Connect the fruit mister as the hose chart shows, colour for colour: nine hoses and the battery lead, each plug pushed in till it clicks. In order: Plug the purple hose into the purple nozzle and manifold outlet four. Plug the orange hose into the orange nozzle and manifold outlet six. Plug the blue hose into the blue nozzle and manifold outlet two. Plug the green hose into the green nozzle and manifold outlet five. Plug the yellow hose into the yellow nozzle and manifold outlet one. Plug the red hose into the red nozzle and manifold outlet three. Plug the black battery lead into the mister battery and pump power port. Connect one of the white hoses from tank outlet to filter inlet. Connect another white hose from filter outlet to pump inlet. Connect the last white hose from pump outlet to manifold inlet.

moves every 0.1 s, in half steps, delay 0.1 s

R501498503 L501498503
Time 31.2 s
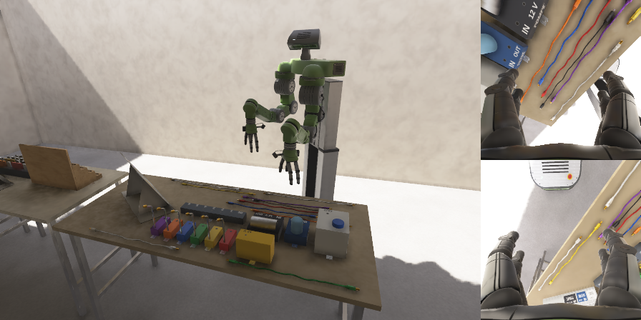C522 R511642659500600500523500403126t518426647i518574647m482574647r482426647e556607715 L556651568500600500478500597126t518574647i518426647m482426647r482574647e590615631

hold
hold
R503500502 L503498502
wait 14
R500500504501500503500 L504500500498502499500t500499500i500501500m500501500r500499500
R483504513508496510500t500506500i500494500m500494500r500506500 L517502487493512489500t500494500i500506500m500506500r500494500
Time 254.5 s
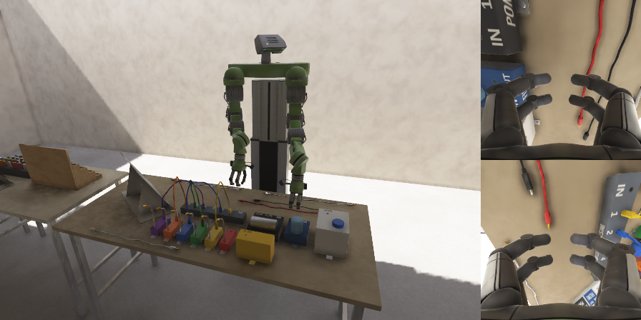C522 R489677594490599490463487408026t519479630i518521630m482521631r482479631e489617678 L570688555502600496532503595026t518521631i518479631m482479631r482521631e576618634

R514524508514494497500 L621486513503500490500
R512520507512496496500 L609488513
R509518505509496496500 L591488508
R505516503507496497500 L573490507
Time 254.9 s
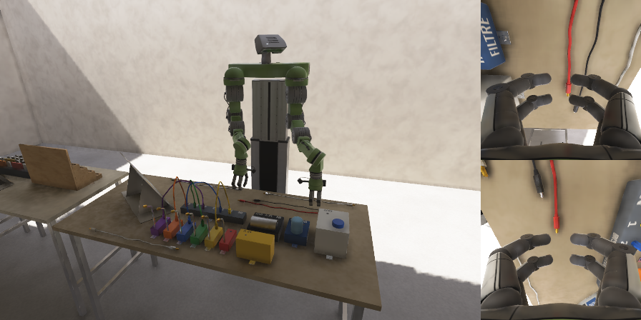C522 R492682595493600499466497406026t519479630i518521630m482521631r482479631e489616673 L594685557505600498532500595026t518521631i518479631m482479631r482521631e584618635

R504514505505496499500 L555492506
R504510505504498498500 L541492506
L523494505
hold
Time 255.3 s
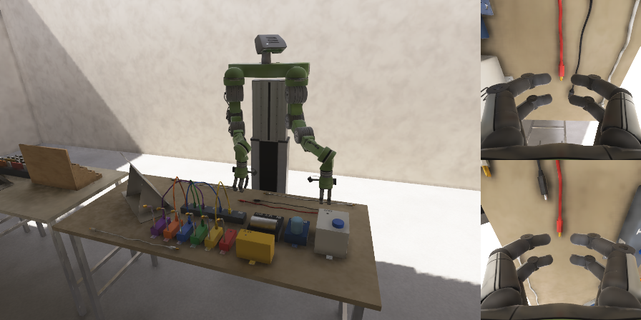C522 R493685596494600502467500405026t519479630i518521630m482521631r482479631e489616671 L603684558506600498532500595026t518521631i518479631m482479631r482521631e587618635

hold
hold
hold
hold
hold
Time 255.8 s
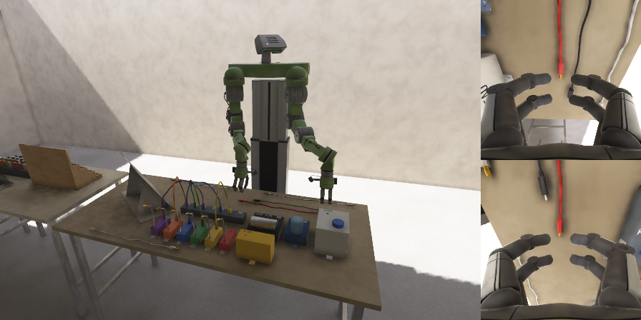C522 R493684596494600502467500405026t519479630i518521630m482521631r482479631e489616671 L603684558506600498532500595026t518521631i518479631m482479631r482521631e587618635

R500498504 L500496504
hold
hold
hold
R507518500e503494490 L491516504e497494498
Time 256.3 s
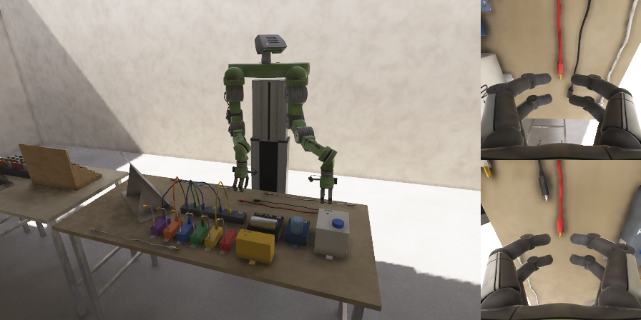C522 R493684596494600502467500405026t519479630i518521630m482521631r482479631e489616672 L603684558506600498532500595026t518521631i518479631m482479631r482521631e587618636

R514536497500502500500e502492492 L485536505e496504500
R522554495500504500500 L481556507500498500500
R525566494500506500500 L479566508498496499500
R522564495 L480564506
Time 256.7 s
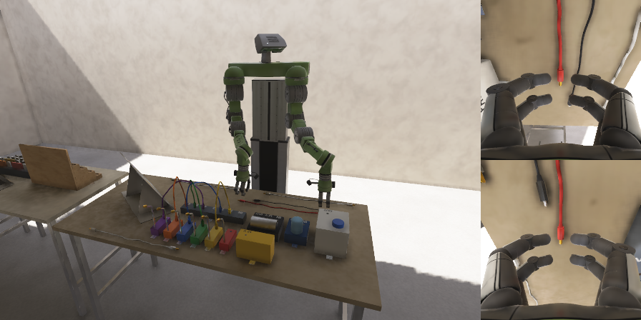C522 R497693595494600503466501406026t519479630i518521630m482521631r482479631e491617668 L600693559506600499531499595026t518521631i518479631m482479631r482521631e586620636

R515556498t500505500i500497500m500497500r500503500 L484558507t500496500i500503500m500503500r500497500
R507542500t500507500i500495500m500495500r500505500 L491542506t500494500i500506500m500506500r500494500
R503530502m500495500r500505500 L495528504
R501514503i500495500m500495500r500505500 L498512503t500496500i500506500m500506500r500494500
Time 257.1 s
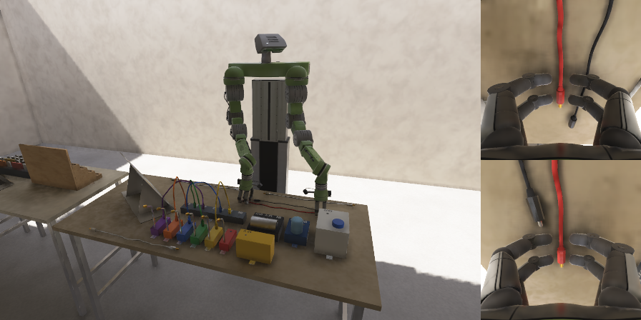C522 R500704594494600503464501407018t519484631i518518630m482518631r482482631e492620665 L598704560507600498530500595019t518517631i518482631m482483631r482517631e585623635

Rt500502500i500495500m500495500r500505500 Li500506500m500506500r500494500
R498502503m500495500r500505500 Lt500498500i500506500m500506500r500494500
Rt500502501i500496501m500498500r500505500 L499500502t500497500i500506499m500501499r500499499
Rt500503501i500496501m500501500r500500499 L499500502t500496500i500506500
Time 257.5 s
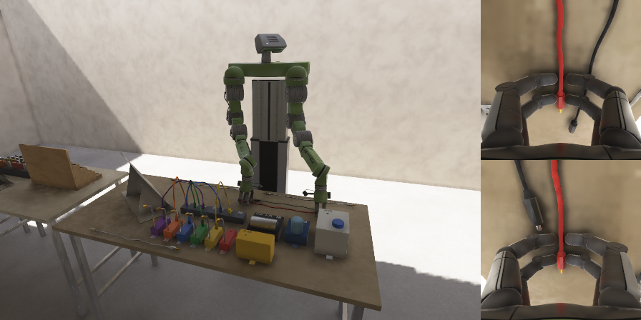C522 R500705594494600502464500407010t519487630i518513630m482514631r482487631e492620666 L598705560507600498530500595009t518513631i518489631m482487632r482513632e585623635

Rt500503500i500495500 Lt500496500i500506500
Rt500504500i500495500 Lt500496499
Rt500504500i500495500 Lt500495499i500506499
Ri500495500 Lt500499499i500502499
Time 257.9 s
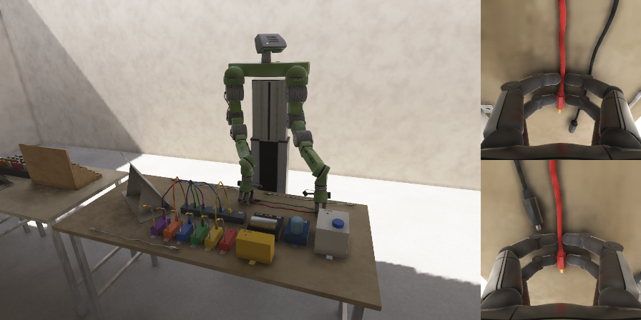C522 R500705594494600502464500407003t519490631i518509631m482515631r482486631e492620666 L598705560506600498530500595003t518511632i518492632m482486631r482514631e585623635

Rt500500499i500498499m500498499 Lt500492494i500513491m500513493r500487493
Rt500507495i500488492m500487493r500512494 Lt500485489i500523483m500523485r500477485
Rt500514490i500478484m500477485r500522486 Lt500480484i500528475m500528478r500472478
Rt500519486i500473477m500472479r500528479 Lt500481485i500528476r500473479
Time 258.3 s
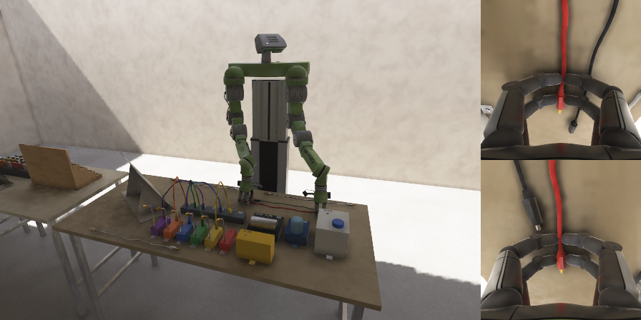C522 R500705594494600502464500407001t519491630i518508630m482513630r482487630e492620666 L598705560506600498530500595000t518510631i518494630m482488630r482512630e585623635

Ri500473478m500474480 Li500527477
Ri500473479m500474481r500526481 Lm500527479
R501498503 L499496502
R502486501e503500499 L493480503
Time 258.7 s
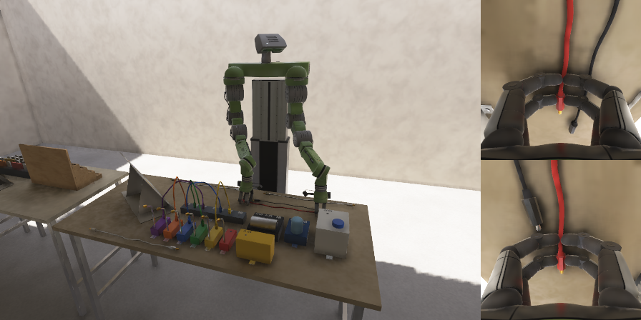C522 R500705594494600502464500407000t519492629i518508629m482512629r482488629e492620666 L598705560507600498530500595000t518509630i518494630m482488630r482512630e585623635

R504468500e502498501 L486458503
R503448502 L474438501
R501436505499504502500t499517487 L459424494
R497428510490518505500 L439418484
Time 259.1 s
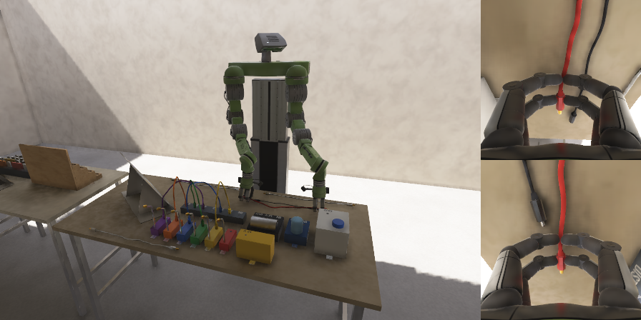C522 R501696594494600502464500407000t519492629i518508629m482512629r482488629e492618668 L593694559507600497530501595000t518509630i518494630m482488630r482512630e583619637

R489422514479532508500 L421416473501498503500
R483426520470540507500 L409418468495488504500
R480432521468544506500 L409420468484478507500e472480492
R480440521467544504500 L419430476477464512500
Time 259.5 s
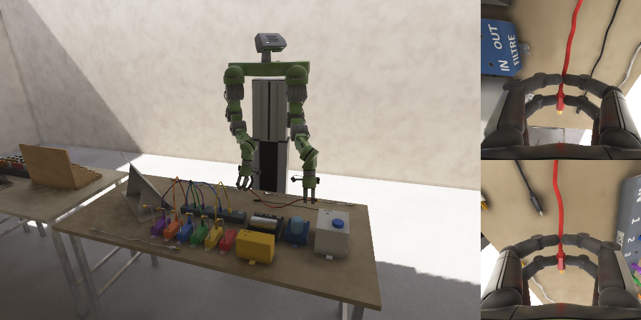C522 R498683596488599488445483418000t518492629i518508629m482512629r482488629e491617678 L578679553505600495525504597000t518509630i518494630m482488630r482512630e579614634

R481444519467544501500e491506565 L428440484472454518500
R480446521465544500500e489518564 L434448490468448525500e493498519
R480448521464542497500 L438452495469448528500e494506548
R479450520464540494500 L439454500471450532500t500482486e497508552
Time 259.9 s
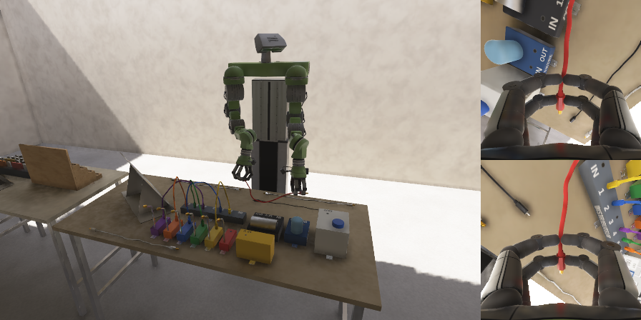C522 R494671600482593469423467446000t518492629i518508629m482512629r482488629e489618693 L563667549497597475490525596000t518509630i518494630m482488630r482512630e575613639

R479454520465540493500 L439458505474452536500e498514553
R477456523464540490500 L441460509476454539500
R475456522462540489500 L442462511477456542500
R474456524461538488500 L440462515479458546500
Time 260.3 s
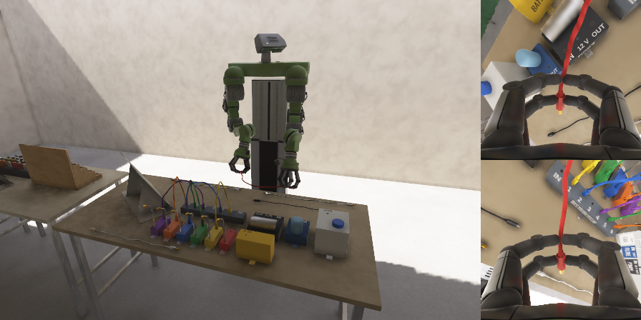C522 R489661603476584452409463480000t518492629i518508629m482512629r482488629e486619706 L550658549486588455451534580000t518509630i518494630m482488630r482512630e575615650

R473458526462536486500 L439464519483460548500
R472460527463536484500 L437462523485462552500
R469460528464534483500 L437464527487466555500
R466460529462532482500 L436466529490472555500
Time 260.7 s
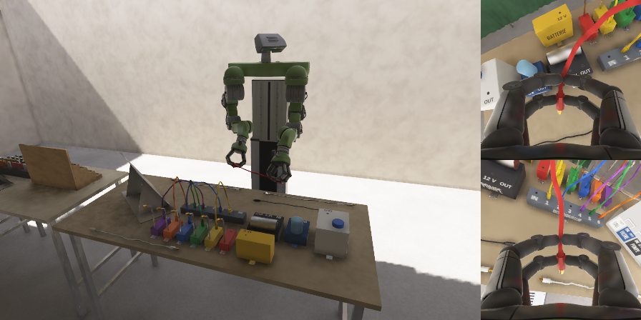C522 R483651608470571436405475517000t518492629i518508629m482512629r482488629e482618722 L534649553471572437418516556000t518509630i518494630m482488630r482512630e576619664

R466462529464532483500 L437468530492478551500
R470470526471526487500 L446472528495484544500
R475476522478520489500 L458478523496490533500
R484486514487512494500 L476488513497496520500
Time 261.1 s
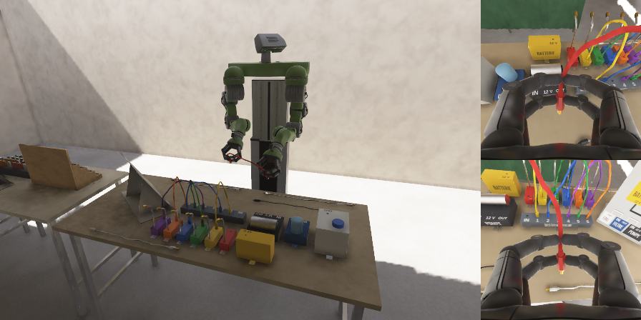C522 R476644613465560428408492538000t518492629i518508629m482512629r482488629e479621732 L523643558459558429411491544000t518509630i518494630m482488630r482512630e578620671

L491496506500500507500
hold
hold
hold
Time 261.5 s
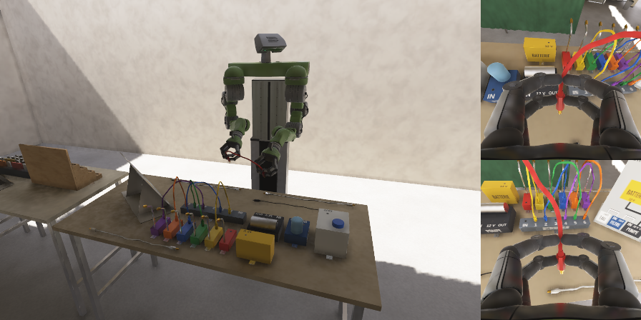C522 R475643614464559428409493540000t518492629i518508629m482512629r482488629e479621733 L521642558458557430411488544000t518509630i518494630m482488630r482512630e578620672

hold
R502498501 L502500501
hold
L502500501
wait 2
B502500500
B511500500
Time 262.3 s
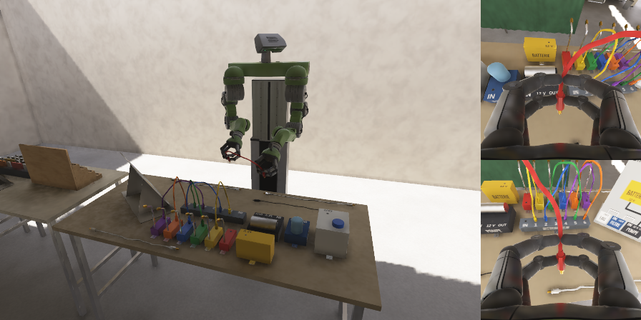C522 R475643614464559428409493540000t518492629i518508629m482512629r482488629e479621732 L522643558458557430411488544000t518509630i518494630m482488630r482512630e578620672

R502500501 B525500500
B538499500
R497506486501500498500 B547499500
B552499500
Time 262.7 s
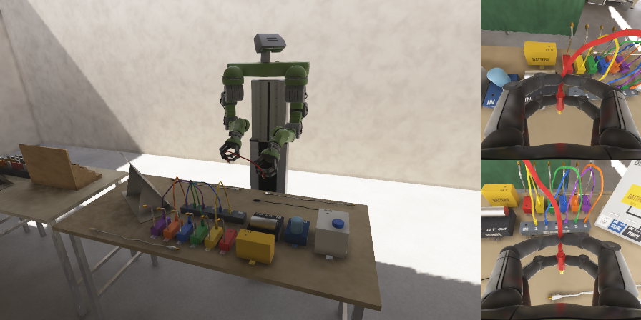C522 R472643605464558427409493540000t518492629i518508629m482512629r482488629e475621719 L519642549457556429411488544000t518509630i518494630m482488630r482512630e574620658

B552500500
B547499500
B538499500
B525500500
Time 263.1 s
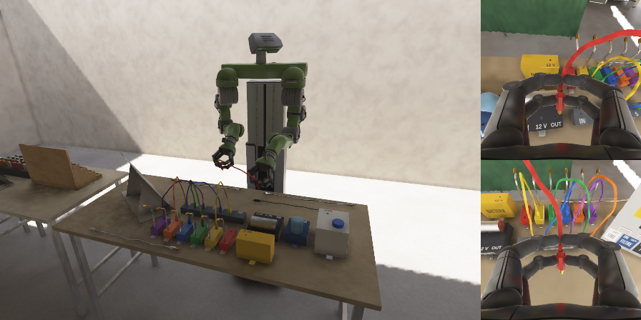C522 R466644584464559428409494540000t518492629i518508629m482512629r482488629e470621704 L512643529458557430411488544000t518509630i518494630m482488630r482512630e569620643

B512500500
hold
hold
hold
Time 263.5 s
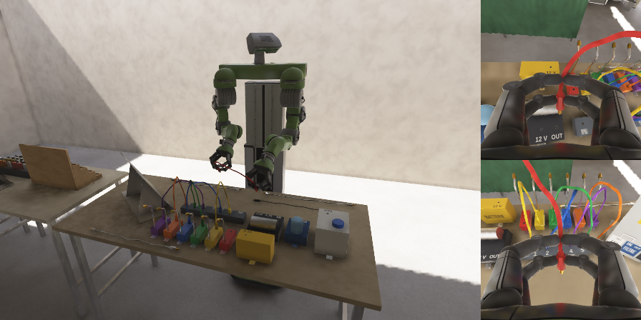C522 R464643579464559427409494540000t518492629i518508629m482512629r482488629e467621698 L510642524458557430411488544000t518509630i518494630m482488630r482512630e567620638

hold
R497502493
hold
hold
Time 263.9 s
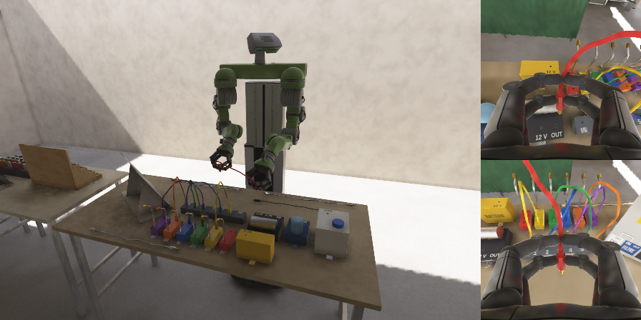C522 R464643579464559427409494540000t518492629i518508629m482512629r482488629e467621698 L510643524458557430411488544000t518509630i518494630m482488630r482512630e567620637

hold
hold
hold
Re500502500 Le501488503
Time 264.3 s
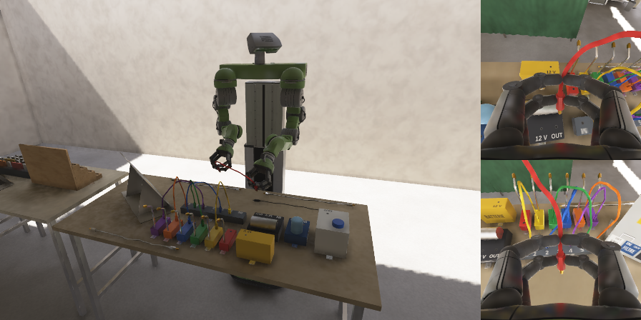C522 R464643579464559427409494540000t518492629i518508629m482512629r482488629e467621698 L510642524458557430411488544000t518509630i518494630m482488630r482512630e567620637

hold
L500504507499500502500
L502510524494502506500
L502514546487504511500
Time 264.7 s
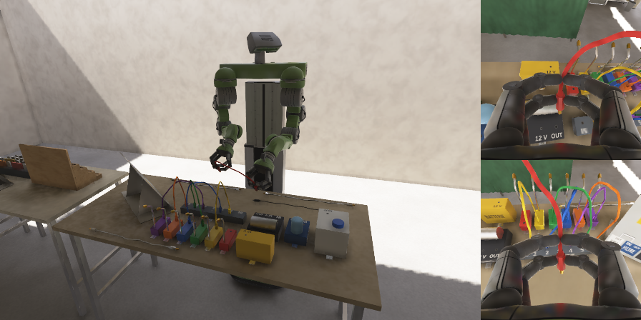C522 R464643579464559427409494540000t518492629i518508629m482512629r482488629e467621698 L510643524457556429411488544000t518509630i518494630m482488630r482512630e568620640

L502522567477506514500
R504498500500496500500 L498534581468508518500r500473480e546516594
R515498495500488496500 L493552592460506520500m500528479
R523500488500482493500e509512501 L492560582458502519500e535512554
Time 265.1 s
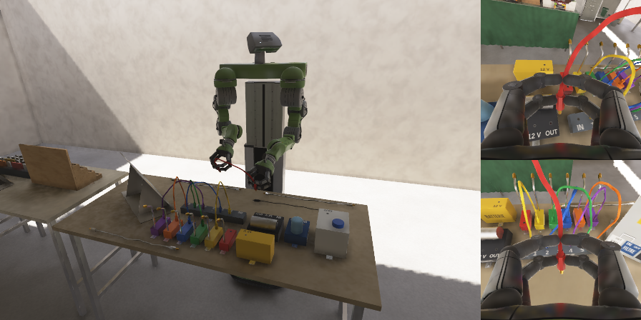C522 R464643579466559427408494538000t518492629i518508629m482512629r482488629e468622698 L509648538449538423415487550000t518509630i518494630m482488630r482511630e577623657

R524502484497478493500e510516503 L487556553466500514500t500481486
R523504481494478491500e510520506 L483550525476498509500e510488487
R522506483494480491500e512518507 L477546514481500505500e498492473
R520508482489478491500e505508503 L476552509480498502500i500527478e492514467
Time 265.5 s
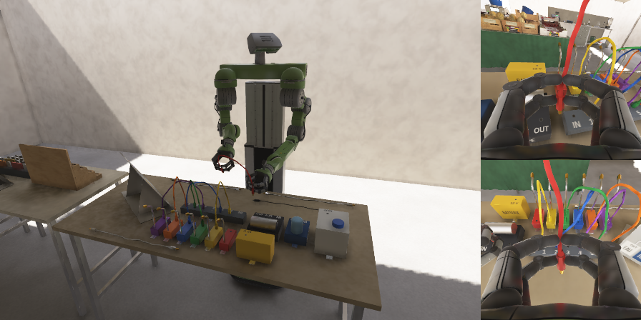C522 R470644575480558421403500524000t518492629i518507629m482512629r482488629e470625699 L506659547447516417415491553000t518509630i518494630m482488630r482511630e580621658

R516522477477476491500 L462564489477492500500
R507534474464478490500 L450570463477488500500
R485538479452486494500r500527481 L448552440486492501500
R465538488450496498500 L453530431
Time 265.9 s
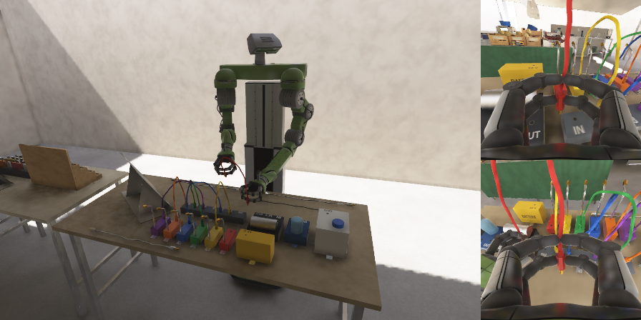C522 R473648570496544410401509508000t518492630i518507629m482512629r482488629e475629704 L498672543451503413413499549000t518509630i518495630m482488630r482511630e571630644

R463528499461502499500 L467510447
R475518503473506502500 L480502467
R485512505480506502500 L488498477
R490512505482504503500t501518487 L488496477
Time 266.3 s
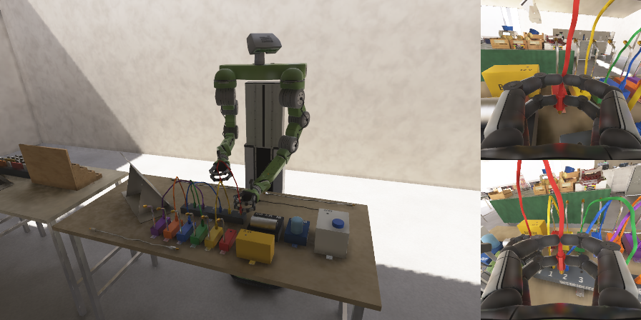C522 R466653569495520402401511507000t518492630i518507629m482512629r482488629e478632707 L492674533451502413413499549000t518509630i518495630m482488630r482512630e564632637

R490514505485504502500 L488498477
R486514503485504502500m500474481 L487500476
R475520503482512503500 L480500464e477500469
R456534506479524508500 L469500446
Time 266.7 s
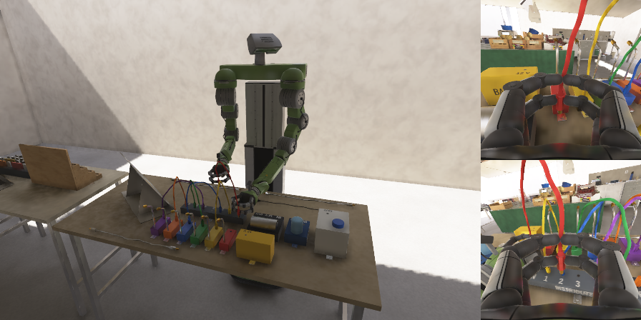C522 R463656570491508401401510510000t519492630i518507629m482512629r482488629e479641707 L489674528451502413413499549000t518509630i518495630m482488630r482512630e561634632

R452538510485532510500 L466494437
R456536511497532510500 L473506448
R460534511509530508500 L479512461
R468528511512526507500 L485516475
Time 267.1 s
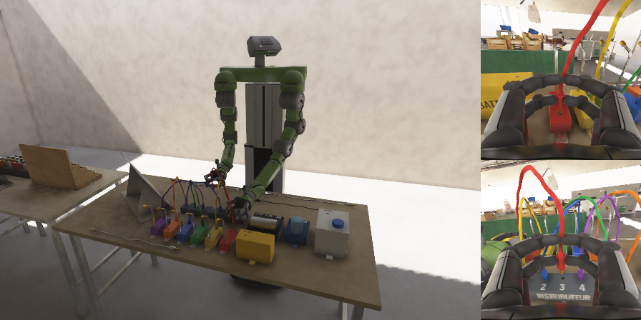C522 R454663571471500404405506529000t519492629i518507629m482512629r482488629e476640704 L482675516451502413413499549000t518509630i518495630m482488630r482512630e553634621

R477522512510522506500 L492516483e479494473
R489512507507514504500 L497512493
R496504502
hold
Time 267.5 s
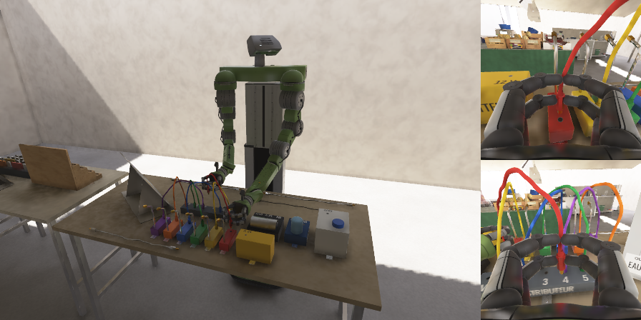C522 R449667573459505409409500541000t519492629i518507629m482512629r482488629e474638702 L480678512451502413413499549000t518509630i518495630m482488630r482512630e550633617

hold
hold
hold
hold
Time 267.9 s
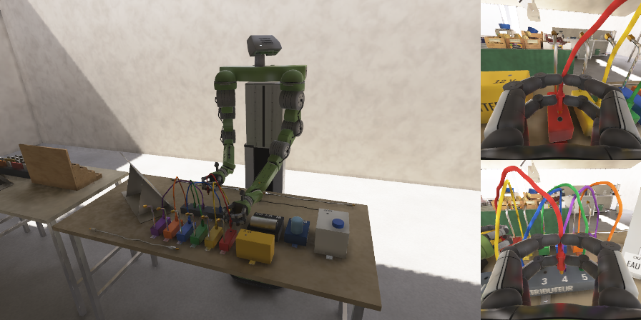C522 R449667573458505409409500542000t519492629i518507629m482512629r482488629e474638702 L480678513451502413413499549000t518509630i518495630m482488630r482512630e550633617

L502506501
L500518500501500498500
L500524500
L499518502
L501512503
